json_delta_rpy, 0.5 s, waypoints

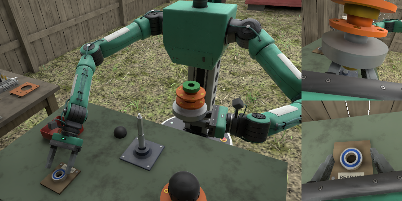R 907 -207 45, 77 14 -62, 17 -99 -1, 78. L 637 187 240, 18 -98 0, -98 -18 -1, 35. Base. Camera 1201 391 715, -70 -43 -57, -50 87 -4

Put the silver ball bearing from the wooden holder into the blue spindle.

{"right": {"position": {"x": 6.7, "y": 4.8, "z": -18.9}, "grip": 0.67}, "left": {"position": {"x": -0.1, "y": -0.1, "z": 1.1}, "rotation": {"roll": 0.6, "pitch": 0.3, "yaw": -0.1}, "grip": 0.00}, "base": {"forward": 0.5, "left": 0.0, "turn_left": 0.0}}
